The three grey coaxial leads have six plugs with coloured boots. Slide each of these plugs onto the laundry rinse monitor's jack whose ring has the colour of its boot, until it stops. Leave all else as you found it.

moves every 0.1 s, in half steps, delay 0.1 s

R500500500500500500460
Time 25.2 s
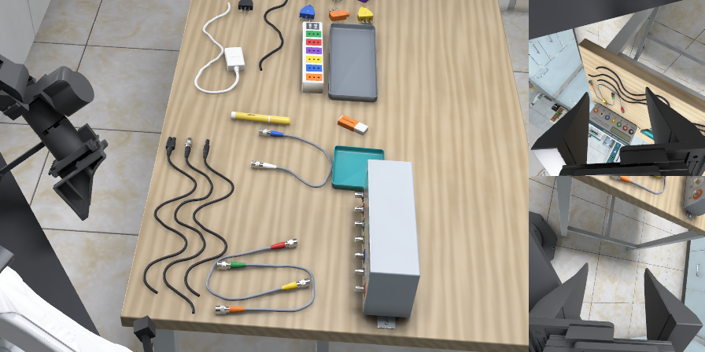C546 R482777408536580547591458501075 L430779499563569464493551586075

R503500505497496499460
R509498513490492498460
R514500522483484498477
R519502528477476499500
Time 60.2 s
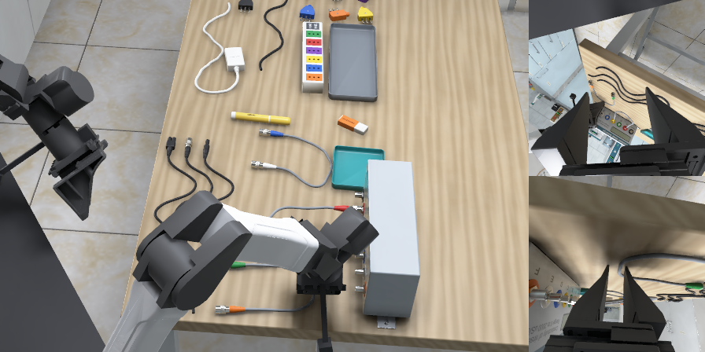C546 R527801479507574567400506503017 L430779499563569464493551586075

R494520501499500503497
hold
R496520500496498502497
hold
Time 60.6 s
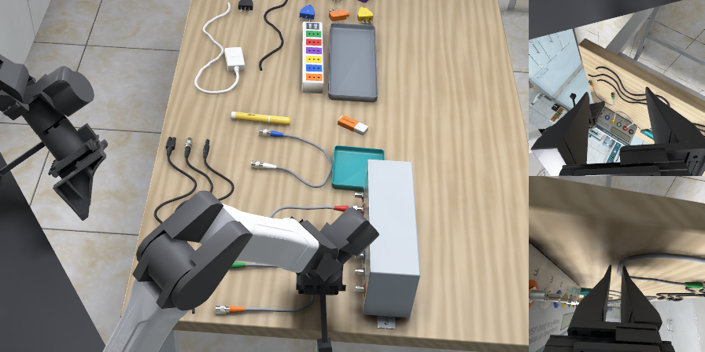C546 R527801479506574567400506503012 L430779499563569464493551586075

R498520496498500501497
hold
R496520500498500501497
hold
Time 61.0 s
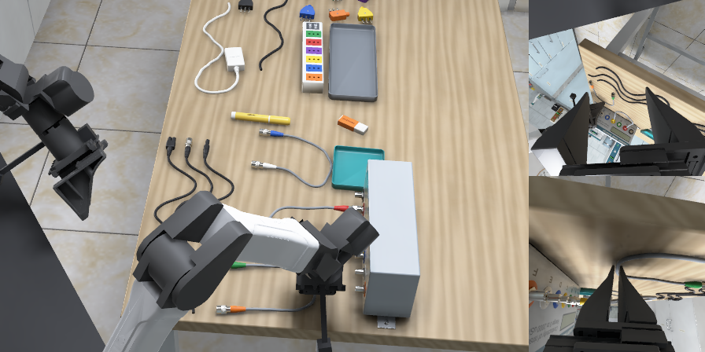C546 R527801479506574567400506503003 L430779499563569464493551586075

hold
R501486497497502499500
R502450499497504499500
R504408500499506498509
R514374504502506495500
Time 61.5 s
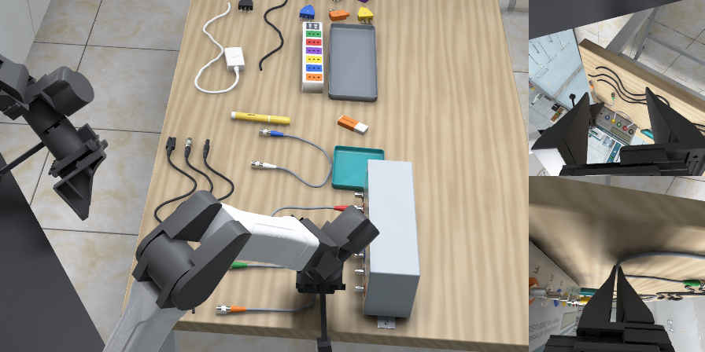C546 R526797478506575566400504505003 L430779499563569464493551586075

R523362506503504494509
R526370507
R529390503502500499500
R524408499501498502500
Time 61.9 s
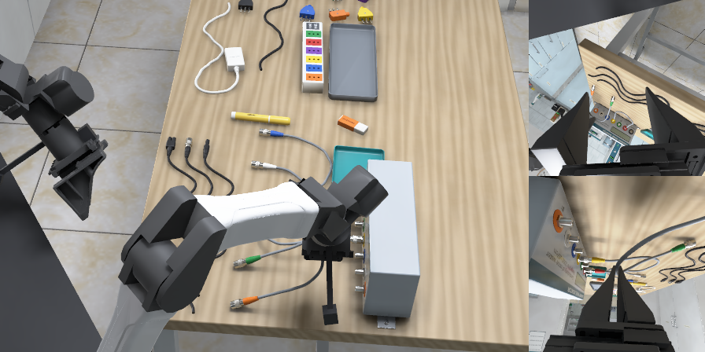C546 R530774479509575566400506507004 L430779499563569464493551586075

R490428498500496500500
R444450498500494500500
R414478496500494500500
R397498498502494499500
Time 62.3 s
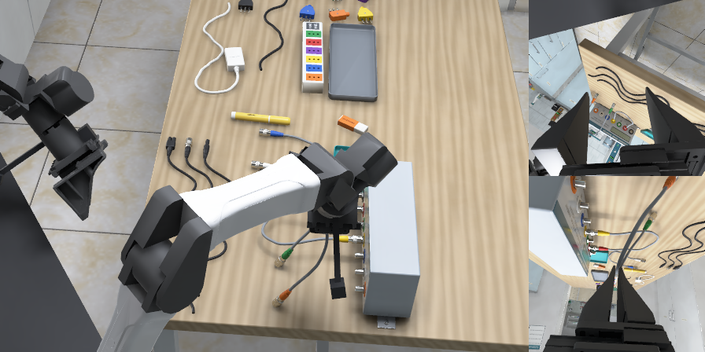C546 R523761479507574567400506504004 L430779499563569464493551586075

R389514500502494499500
R388526498500494500500
R394544497500494500500
R403560497
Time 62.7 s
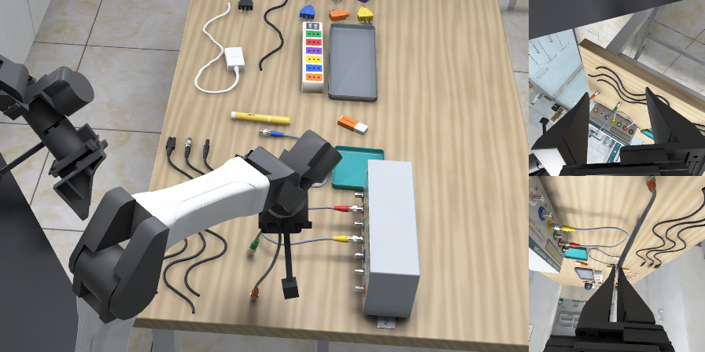C546 R503765480505573568400507499004 L430779499563569464493551586075

R413578498499496503500
R420590499
R433606497497496504500
R446612492
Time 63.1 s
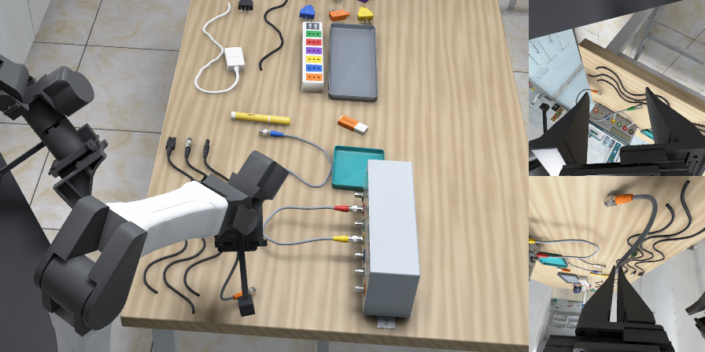C546 R488781480502574568400505497004 L430779499563569464493551586075

R463600495
R474586493498500501500
R482564496
R486546496
